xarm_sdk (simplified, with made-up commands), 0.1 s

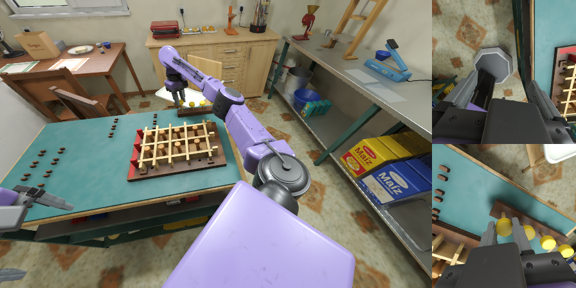R 643 -459 104, 0 0 -100, -4 -100 0, 30. L 370 110 250, 0 0 -100, 48 -88 0, 94. Base. Head -52 52. Camera 97 -61 560, 38 -49 -78, -79 -61 0
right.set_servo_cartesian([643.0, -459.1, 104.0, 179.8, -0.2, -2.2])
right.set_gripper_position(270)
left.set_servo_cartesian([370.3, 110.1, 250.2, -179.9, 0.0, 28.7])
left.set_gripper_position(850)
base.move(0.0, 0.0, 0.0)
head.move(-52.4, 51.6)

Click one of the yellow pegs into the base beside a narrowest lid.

right.set_servo_cartesian([639.2, -435.9, 155.3, 179.8, -0.3, -2.2])
right.set_gripper_position(0)
left.set_servo_cartesian([369.6, 110.7, 250.4, -180.0, 0.0, 28.7])
